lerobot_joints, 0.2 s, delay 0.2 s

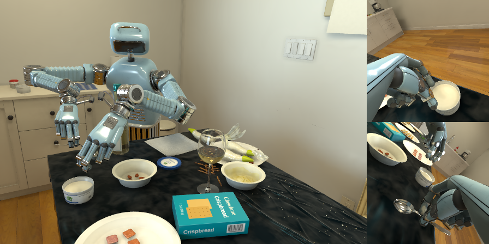R joints 90 66 -71 121 49 -52 57, 596 -18 79, 4 0 -100, 83 55 4, 2, tips 16 77 127, 25 95 128, 7 95 128, -10 63 63, -21 61 55. L joints 75 51 -28 78 57 -72 44, 760 173 120, -10 -36 -93, -99 -7 13, 32, tips 16 -65 127, 25 -114 128, 7 -113 127, -9 -63 72, -21 -60 63. Torso joints 215. Camera 1392 630 513, -91 -24 -33, -27 96 4
{"right_j1.pos": 90.1, "right_j2.pos": 65.6, "right_j3.pos": -70.8, "right_j4.pos": 120.6, "right_j5.pos": 49.4, "right_j6.pos": -52.5, "right_j7.pos": 56.7, "right_grip.pos": 2, "right_thumb_x.pos": 15.7, "right_thumb_y.pos": 76.8, "right_thumb_z.pos": 126.9, "right_index_x.pos": 25.3, "right_index_y.pos": 94.8, "right_index_z.pos": 127.6, "right_middle_x.pos": 7.3, "right_middle_y.pos": 95.4, "right_middle_z.pos": 127.8, "right_ring_x.pos": -9.7, "right_ring_y.pos": 62.6, "right_ring_z.pos": 62.5, "right_little_x.pos": -21.2, "right_little_y.pos": 61.4, "right_little_z.pos": 54.7, "left_j1.pos": 74.7, "left_j2.pos": 51.1, "left_j3.pos": -28.5, "left_j4.pos": 77.9, "left_j5.pos": 56.6, "left_j6.pos": -71.8, "left_j7.pos": 44.5, "left_grip.pos": 29, "left_thumb_x.pos": 16.2, "left_thumb_y.pos": -65.3, "left_thumb_z.pos": 126.5, "left_index_x.pos": 25.5, "left_index_y.pos": -113.8, "left_index_z.pos": 127.5, "left_middle_x.pos": 6.9, "left_middle_y.pos": -113.0, "left_middle_z.pos": 126.8, "left_ring_x.pos": -9.2, "left_ring_y.pos": -62.9, "left_ring_z.pos": 71.6, "left_little_x.pos": -21.0, "left_little_y.pos": -60.3, "left_little_z.pos": 62.8, "t1.pos": 214.8}

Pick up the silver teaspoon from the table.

{"right_j1.pos": 96.9, "right_j2.pos": 61.6, "right_j3.pos": -74.2, "right_j4.pos": 107.5, "right_j5.pos": 71.7, "right_j6.pos": -43.7, "right_j7.pos": 26.5, "right_grip.pos": 0, "right_thumb_x.pos": 16.0, "right_thumb_y.pos": 80.8, "right_thumb_z.pos": 125.7, "right_index_x.pos": 24.8, "right_index_y.pos": 92.5, "right_index_z.pos": 127.0, "right_middle_x.pos": 7.0, "right_middle_y.pos": 92.7, "right_middle_z.pos": 127.1, "right_ring_x.pos": -10.3, "right_ring_y.pos": 63.3, "right_ring_z.pos": 61.9, "right_little_x.pos": -20.2, "right_little_y.pos": 61.1, "right_little_z.pos": 55.0, "left_j1.pos": 80.3, "left_j2.pos": 50.8, "left_j3.pos": -25.9, "left_j4.pos": 72.3, "left_j5.pos": 63.2, "left_j6.pos": -84.3, "left_j7.pos": 53.3, "left_grip.pos": 29, "left_thumb_x.pos": 15.9, "left_thumb_y.pos": -64.4, "left_thumb_z.pos": 126.3, "left_index_x.pos": 25.5, "left_index_y.pos": -113.6, "left_index_z.pos": 126.8, "left_middle_x.pos": 6.9, "left_middle_y.pos": -113.2, "left_middle_z.pos": 126.8, "left_ring_x.pos": -9.3, "left_ring_y.pos": -62.9, "left_ring_z.pos": 71.4, "left_little_x.pos": -20.4, "left_little_y.pos": -60.4, "left_little_z.pos": 63.1, "t1.pos": 214.7}
